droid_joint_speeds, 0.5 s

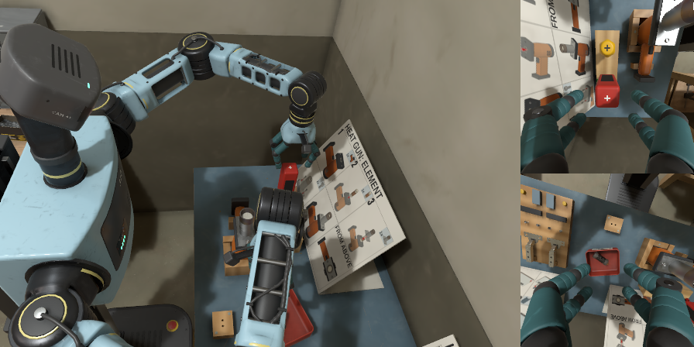R joints 93 40 -76 113 98 -104 -31, 407 -113 260, 1 0 -100, -27 96 0, 43, tips 19 -30 131, 19 30 131, -19 30 131, -19 -30 131. L joints 108 44 -98 88 103 -95 44, 519 217 257, 0 0 -100, -100 -1 0, 62, tips 19 39 131, 19 -40 130, -19 -39 131, -19 39 131. Torso joints 735. Base. Camera 291 -455 946, 14 66 -73, 99 -12 9

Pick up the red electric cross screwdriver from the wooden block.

[0.00, 0.00, 0.00, 0.00, 0.00, 0.00, 0.00, 0.61, 0.000, 0.000, 0.000, 0.000, 0.000, 0.000, 0.000, 0.000, 0.000, 0.000, 0.000, 0.000, -0.04, 0.00, -0.06, 0.02, -0.03, 0.10, -0.04, 0.57, 0.000, -0.016, 0.000, 0.000, 0.025, 0.000, 0.000, 0.023, 0.000, 0.000, -0.022, 0.000, 0.001, 0.000, 0.000, 0.000]
